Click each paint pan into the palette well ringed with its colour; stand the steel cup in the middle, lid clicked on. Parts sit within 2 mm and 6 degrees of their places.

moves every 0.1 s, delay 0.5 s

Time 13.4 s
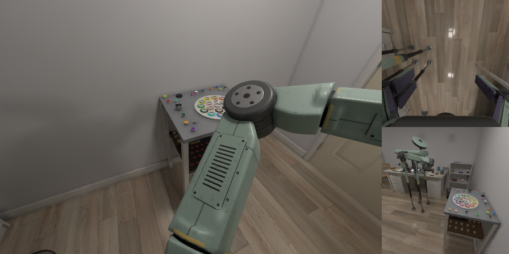C539 R598582264500600500592500539120e530542320 E477539

hold
B501499500
B503496500
B505493500
B508489500
B511485500
B514482500
B517478500
B519474501
B521472501
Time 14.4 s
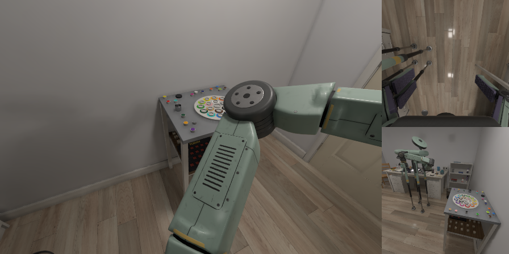C539 R598582264500600500592500539120e530542320 E477539

B523469501
B526467500
B528463500
B529461500
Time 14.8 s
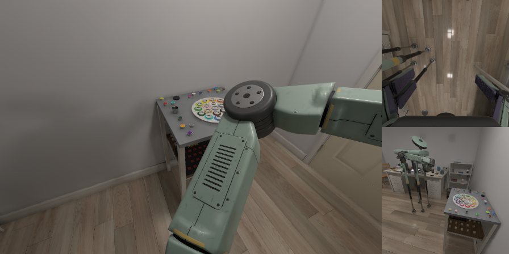C539 R598582264500600500592500539120e530542320 E477539

B530460501
B531458501
B533456501
B534455500
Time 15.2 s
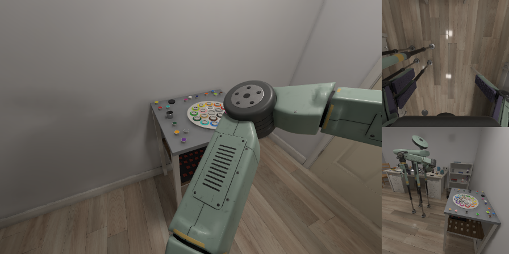C539 R598582264500600500592500539120e530542320 E477539

B535454500
B535454500
B535453501
B536453501
